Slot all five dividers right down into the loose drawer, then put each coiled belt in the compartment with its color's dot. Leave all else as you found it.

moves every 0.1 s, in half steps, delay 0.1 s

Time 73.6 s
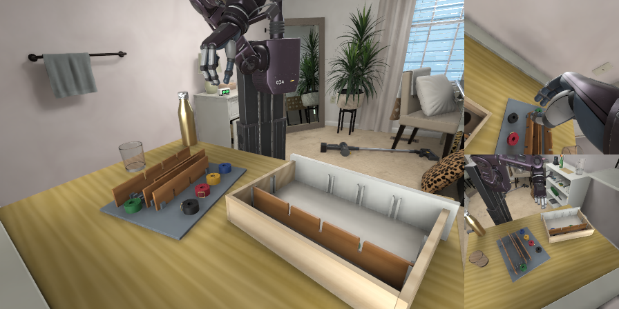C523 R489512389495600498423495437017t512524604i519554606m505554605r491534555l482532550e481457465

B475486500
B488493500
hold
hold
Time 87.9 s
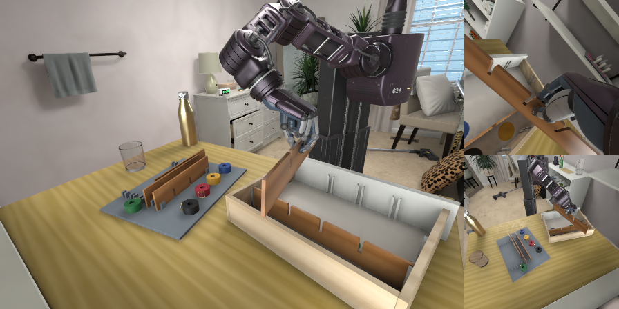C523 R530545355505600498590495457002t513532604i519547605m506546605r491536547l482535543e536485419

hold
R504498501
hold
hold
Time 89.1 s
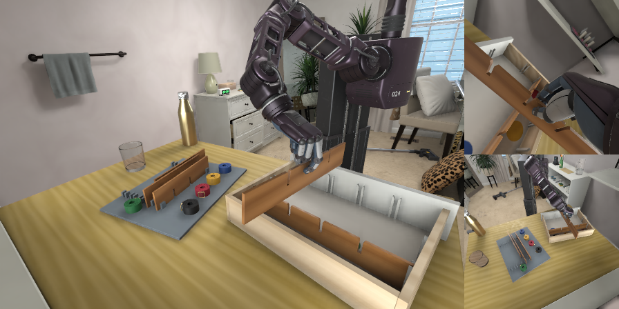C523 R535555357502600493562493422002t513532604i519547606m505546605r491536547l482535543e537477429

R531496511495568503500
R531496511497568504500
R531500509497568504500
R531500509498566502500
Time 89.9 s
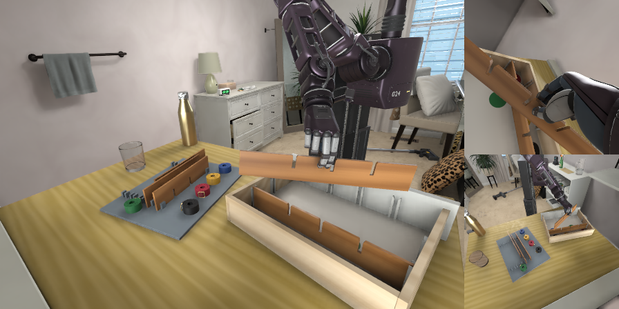C523 R546555361492599493479491403002t512532604i519546605m505546605r491536547l482535543e545464432

R529506509500566502500
R529510509502566500500
R529520509502564500500
R525532508500556500500
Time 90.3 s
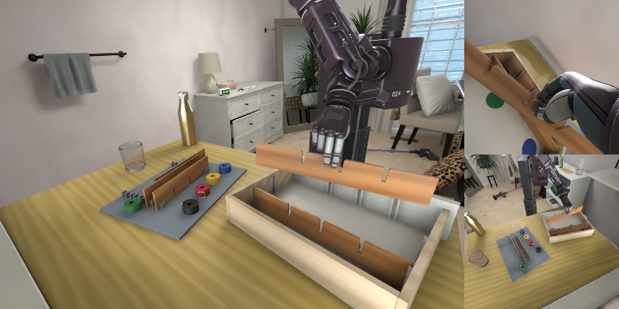C523 R551557363490599498440492421002t512532604i519546605m505546605r491536547l482535543e549464422

R517540507500538500500e496540447
R508540503500520500500e492538460
R504526501
hold
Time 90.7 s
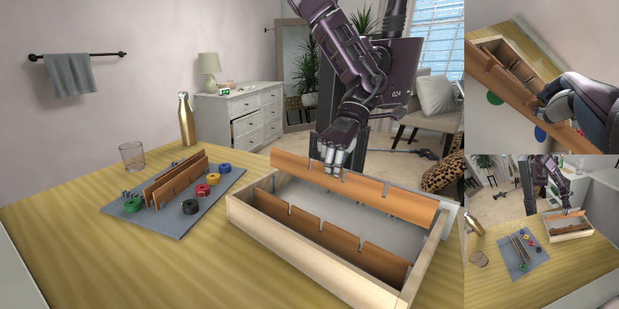C523 R553564364489599500426492433002t512532604i519546605m505546605r491536547l482535543e548471414

hold
hold
R500502502498502498500
R498506502497506495500
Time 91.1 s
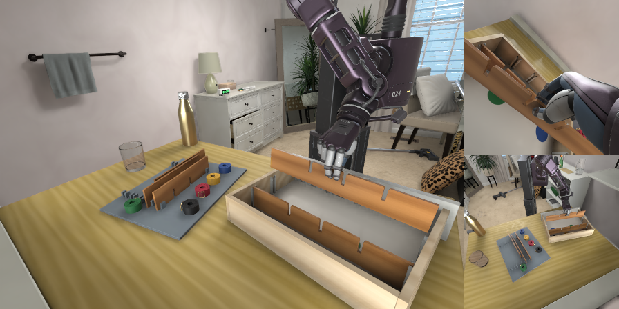C523 R553565364490599499426492433002t512532604i519546605m505546605r491536547l482535543e548471414

R500510502
R502510500498502498500
R502512500
R502512498t501510497i500495499
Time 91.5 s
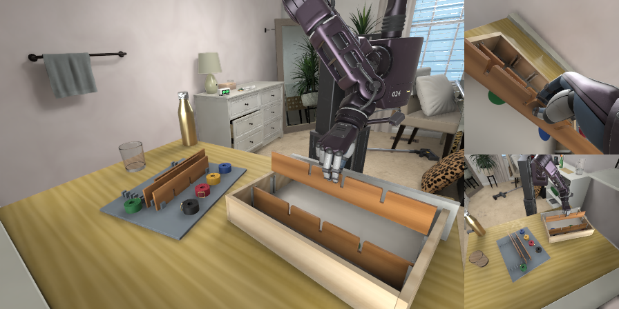C523 R553567364492600498425493435002t512532604i519546605m505546605r491536547l482535543e546473414

R504510499
R505506497498500500500
R504504499496500499500
R502506502496500497500
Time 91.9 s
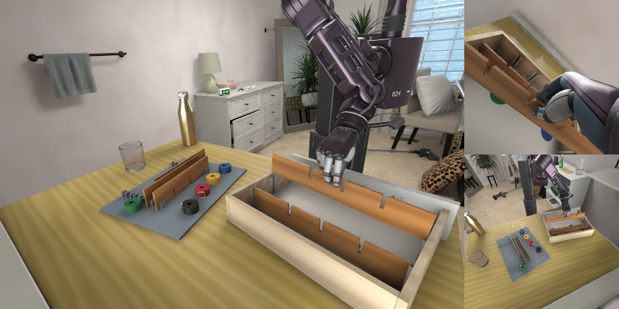C523 R553569363492600497425492435002t512532604i520546605m505546605r491536547l482535543e545475413

R501508504496500497500
R499510504
R500508502
hold
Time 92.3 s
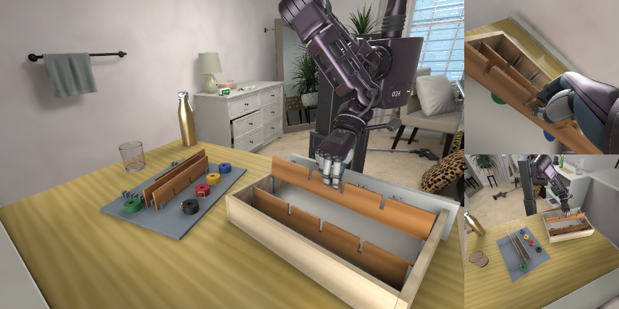C523 R553570364493600496425492435002t512532604i520546605m505546605r491536547l482535543e544477413

hold
hold
R504502503496502497500t502513496i498494498m500494498
R503504505495502495500t502517493i498492496m499492496
R503506505t502518493
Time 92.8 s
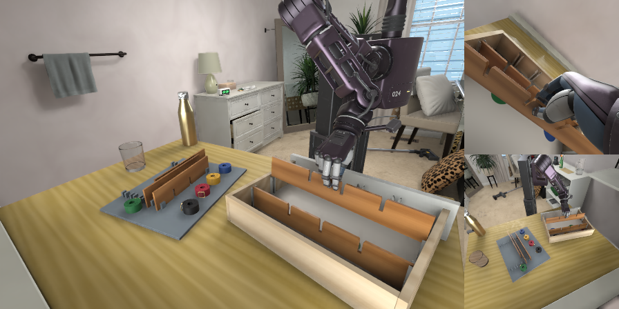C523 R553571364494600494424492435002t513532604i520546605m506546605r491536547l482535543e543478414

R502508502i498491496m499491496
R502510500
R502512500
hold
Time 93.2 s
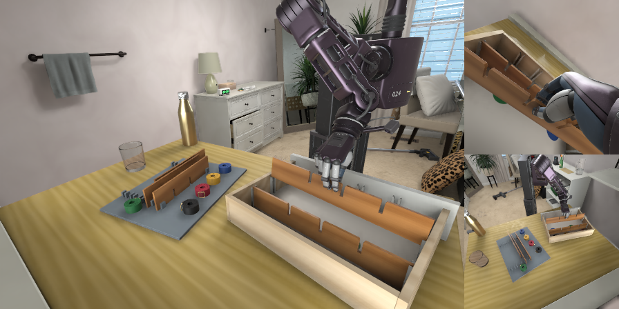C523 R553572364495600493424492436001t513532604i520546605m505546605r491536547l482535543e542479413

R502504502
hold
hold
R502506500498500498500t503521491i498489496m499490495
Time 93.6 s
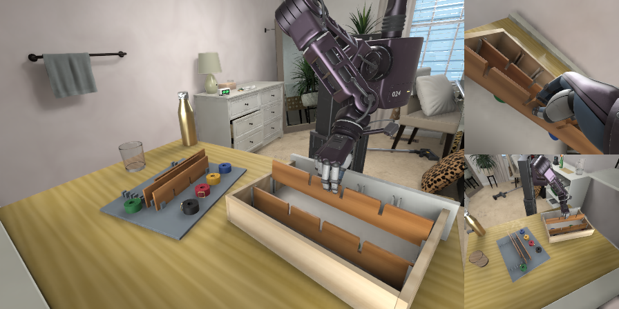C523 R553573364495600493424492436001t513532604i520546605m505546605r491536547l482535543e542480413

R502514500497500495500t505530484i496485493m499485492
R502518502t505532482i496484492m499484491
R502518500m499485491
R502518500i492486493m500486492
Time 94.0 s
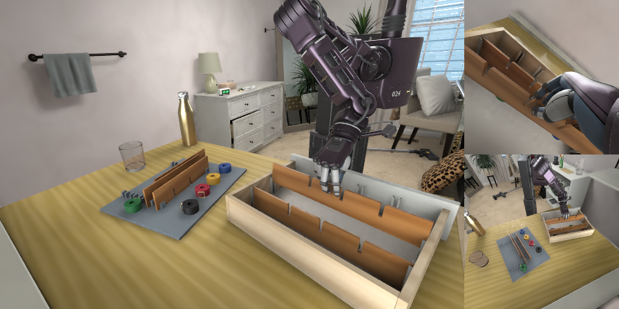C523 R553575364497600492424493436000t513532605i523544605m504545605r491536547l482535543e541483413

R502518500
R502518500
R502518500e497518491
R502512500e501512492
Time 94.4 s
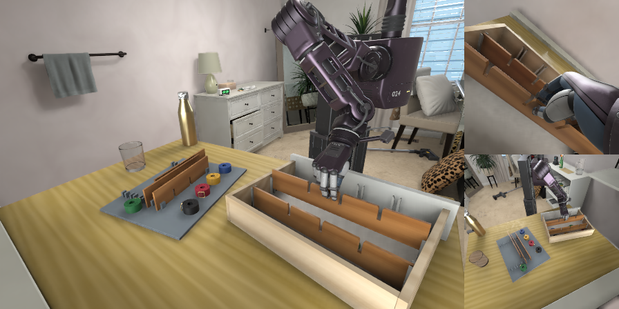C523 R553579364498600492424493436000t513533604i521545605m505545606r491536547l482535543e540486412

R504506501
Ri495484492
hold
hold
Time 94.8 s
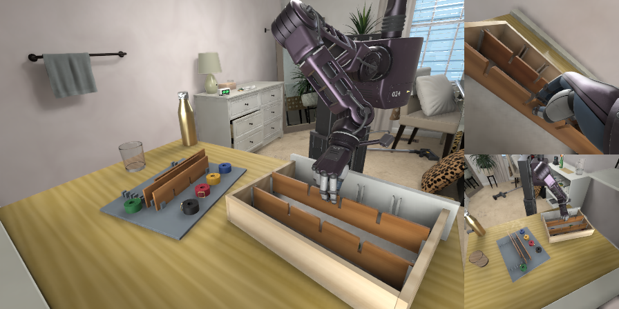C523 R553580364497600492424493436000t513533604i522545605m505545606r491536547l482535543e540486412

R504506501502500502500
R504512501
R504518499502500502500
R504518499
R504518501
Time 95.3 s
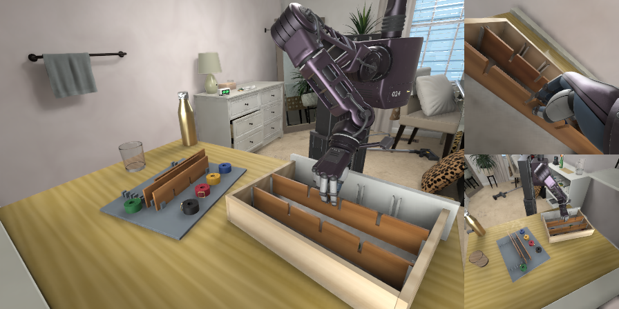C523 R553582364496600493424492436000t513533604i522545605m505545606r491536547l482535543e539490411

R504518501
R504518501
R504518501t506532482i494483491
R504514501
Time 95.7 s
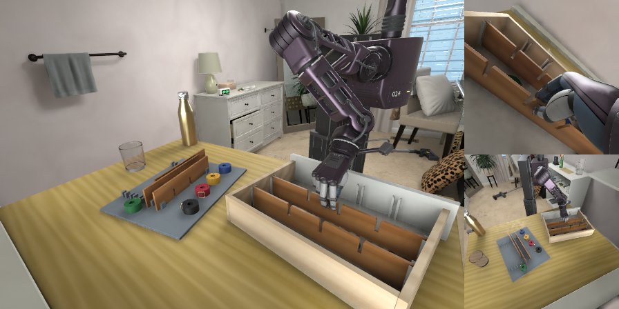C523 R553585364496600492424492436000t513533604i522545605m505545606r491536547l482535543e538493410

hold
R502514500
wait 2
R502510500t503517493i499491496m499492496
R502504500t500501500i500499500m500499500
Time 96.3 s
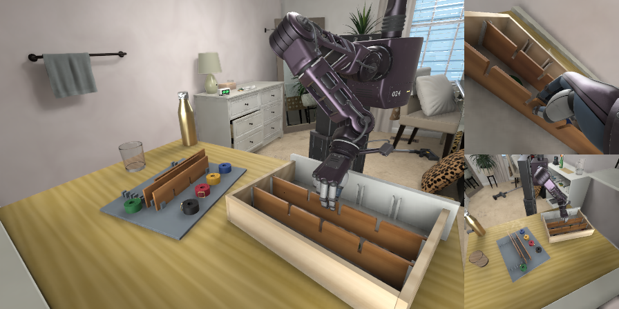C523 R553585364496600492424492436000t512533604i519546605m505546605r491536547l482535543e538493410

R502502500t500498500i500502500m500502500
R502500500t500496500i500504500m500504500
R504498501t500493500i500507500m500508500r500500501l500500501
Rt500493500i500508500m500508500r500500503l500499504
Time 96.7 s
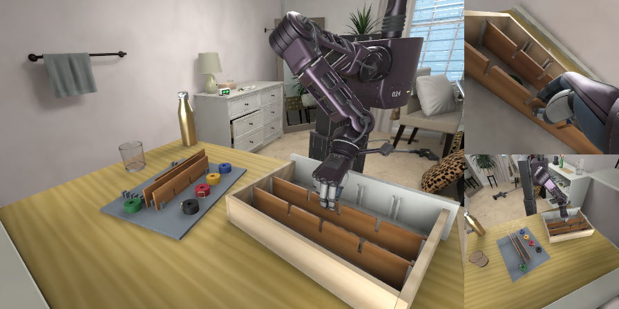C523 R553585364496600493424493436009t512529604i520550605m505550606r491536547l482535543e538492411

Rt500495500i500504500m500504500r500499504
Rt500499500r500498506
Rl501498503
Rl501499503
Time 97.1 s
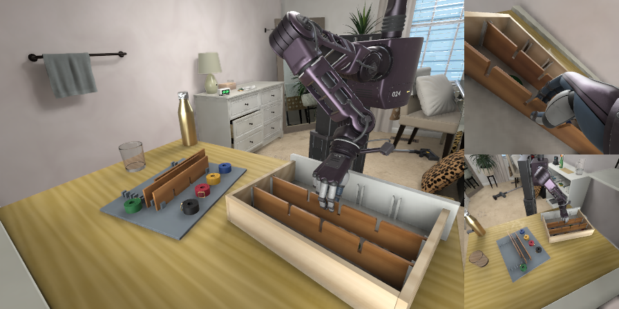C523 R553585364496600493424492436017t512525604i520554605m505554606r491534553l482533547e538492411

Rr500500502
hold
R502496500l500500501
R502484500
R502466502
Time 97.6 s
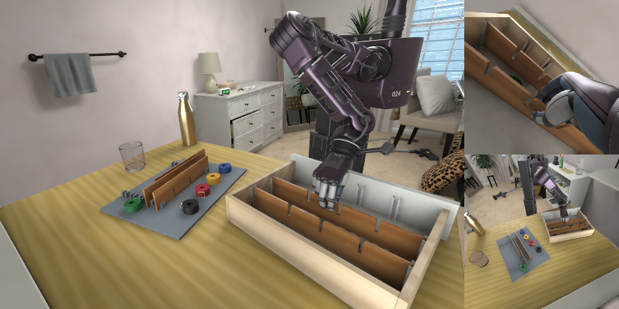C523 R553584364496600493424492436017t512525604i520554605m505554606r491534555l482532550e538491411

R497436504e524428514
R489414508498504502500m500499500e532404527
R460414522495516503500t501505499i500498500m500497499
R427430541491528505500t500502500m500498500
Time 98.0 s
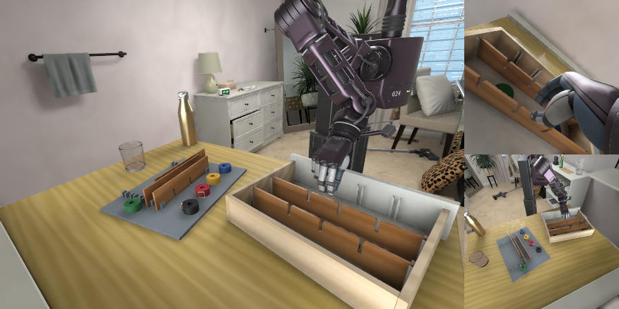C523 R550570365495600492422491439015t512526604i520553605m505553605r491534555l482532550e543476415

R398456555489538506500t501506498i500497499m500497498
R385478561489542508500t500498500i501500500m501500500
R383492563489544508500t500499500i501500500m500500501
R381496563490544511500i500501501m500501501e481504546
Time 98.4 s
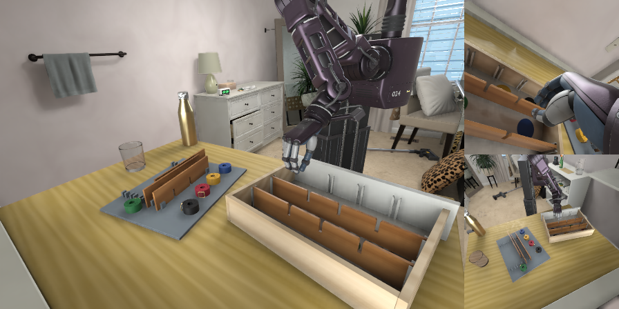C523 R530564376488598486409484462012t513528604i520552605m506552605r491534555l482532550e543469426

R381496565493544509500t500499501
R381496563497544508500
R381498563499544504500
R383500561502544500500
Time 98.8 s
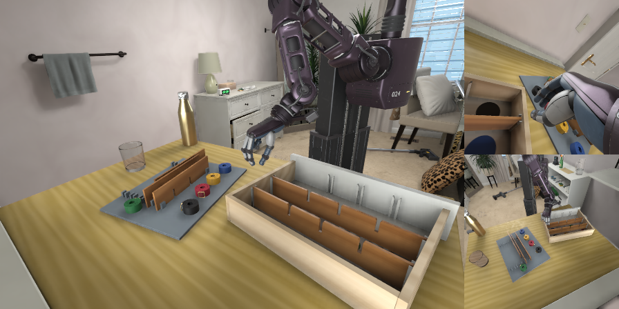C523 R507564388481597487403479489013t513527605i520552606m505552605r491534555l482532550e541469433

R379502560505544497500
R379502560507544493500
R380502558508542489500
R379504560506544487500
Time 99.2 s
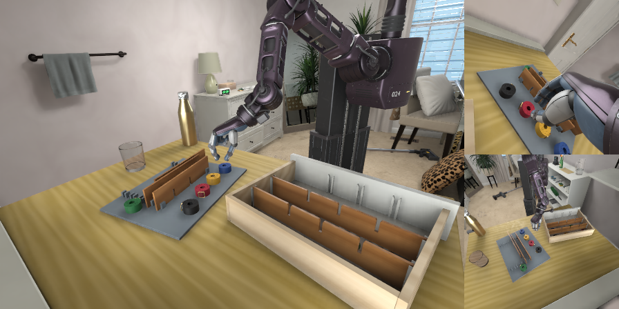C523 R484564400483598496403484517013t513527605i520552606m505552605r491534555l482532550e540472431

R377504560504544484500
R382510559504540484500
R404530548504532486500
R434554534502524490500
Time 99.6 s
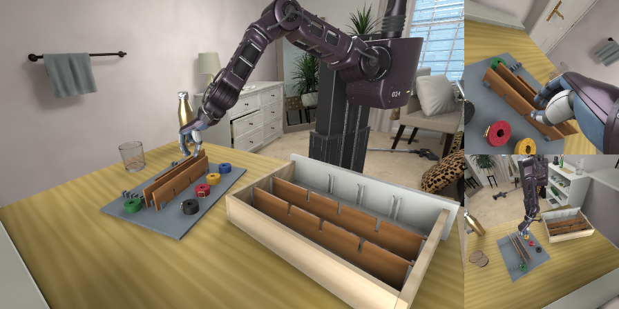C523 R461567411493600502409493542013t513527605i520552606m505552605r491534555l482532550e533484430

R469560516
R491550503
R504528499502500500500
hold
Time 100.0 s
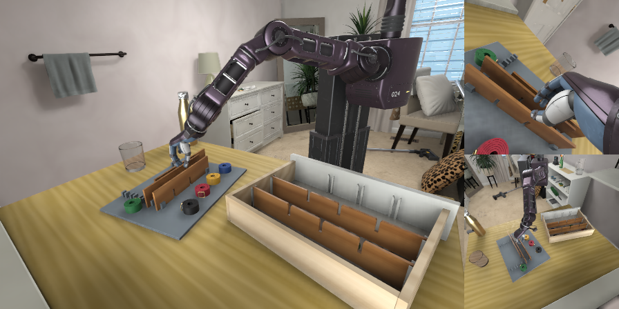C523 R457576413496600502412495546013t513527605i520552606m505552605r491534555l482532550e530494428

hold
hold
R504508499
R504516499
R504526501
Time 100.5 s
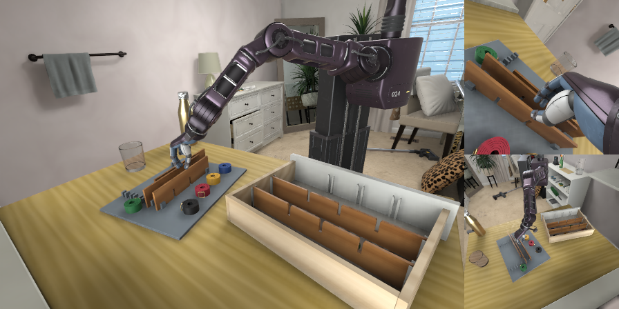C523 R457577413496600502412495546013t513527605i520552606m505552605r491534555l482532550e530496428

R504530501
R504530501
R504524499t500505500i500494500m500495500
R504514499
